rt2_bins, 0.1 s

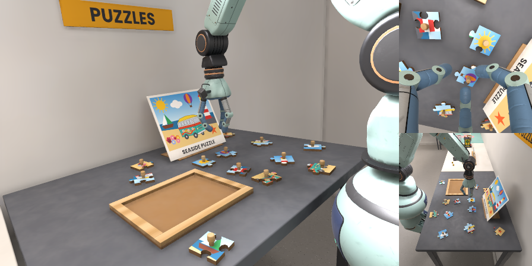R 420 -188 117, -1 0 -100, 90 -44 -1, 38, tips 0 -31 146, 22 12 146, -22 12 146. Base. Camera 52 515 292, 51 -83 -23, -86 -51 -8

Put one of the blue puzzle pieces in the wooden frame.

0 134 133 122 128 128 107 179 128 128 128 128 128 128 128 128 128 128 128 128
